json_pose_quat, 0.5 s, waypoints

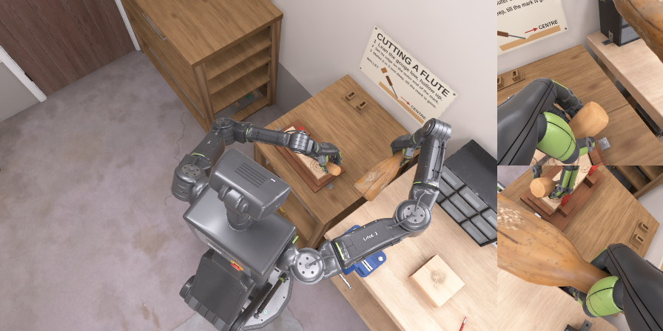R 579 -303 1094, -14 -39 -91, 22 89 -41, 0, tips 14 46 121, 21 47 124, 4 46 123, -12 47 122, -28 49 109. L 469 -102 993, -12 -40 -91, -93 36 -3, 32, tips 15 -22 124, 20 -69 126, 4 -68 125, -12 -64 121, -27 -64 109. Base. Camera -173 -203 2278, 33 26 -91, 59 -81 -2
{"right": {"position": [0.579, -0.303, 1.094], "rotation": [0.045, -0.124, -0.970, 0.205], "gripper": 0.000, "thumb": [0.014, 0.046, 0.121], "index": [0.021, 0.047, 0.124], "middle": [0.004, 0.046, 0.123], "ring": [-0.012, 0.047, 0.122], "little": [-0.028, 0.049, 0.109]}, "left": {"position": [0.469, -0.102, 0.993], "rotation": [0.166, 0.549, -0.809, 0.132], "gripper": 0.032, "thumb": [0.015, -0.022, 0.124], "index": [0.020, -0.069, 0.126], "middle": [0.004, -0.068, 0.125], "ring": [-0.012, -0.064, 0.121], "little": [-0.027, -0.064, 0.109]}, "base": [0.000, 0.000, 0.000]}

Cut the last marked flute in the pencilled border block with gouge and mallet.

{"right": {"position": [0.576, -0.303, 1.095], "rotation": [0.059, -0.122, -0.970, 0.203], "thumb": [0.025, 0.079, 0.101], "index": [0.017, 0.013, 0.100], "middle": [0.005, 0.036, 0.117]}, "left": {"position": [0.469, -0.102, 0.992], "rotation": [0.167, 0.552, -0.806, 0.133], "gripper": 0.017, "thumb": [0.017, -0.059, 0.110], "index": [0.020, -0.047, 0.119], "middle": [0.004, -0.057, 0.121], "ring": [-0.012, -0.059, 0.120], "little": [-0.028, -0.064, 0.109]}}
